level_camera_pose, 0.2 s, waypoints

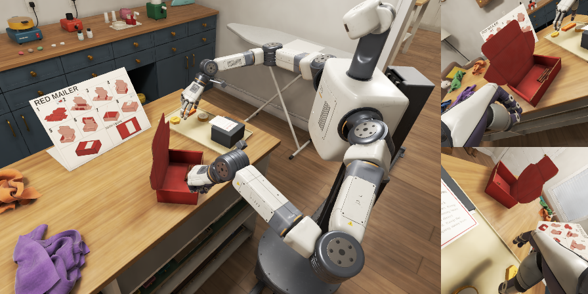R -103 771 1201, -22 97 11, -47 -1 -88, 86, tips 15 -3 124, 24 98 126, 6 98 126, -10 40 66, -21 39 59. L -14 718 660, 6 99 12, 88 0 -47, 0, tips 15 -41 124, 23 -50 125, 6 -50 125, -10 -41 60, -21 -40 55. Base. Camera 1683, 3 63 77, 100 -5 0
R474693550478597511453499412086t500500500i500500500m500500500r500500500l500500500 L496679415506599512588500453000t500500500i500500500m500500500r500500500l500500500 B500500500

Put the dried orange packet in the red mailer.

R473695564477597512451499413086t500501500m501500500 L496680415t501497499i499502499m500502499l501501501
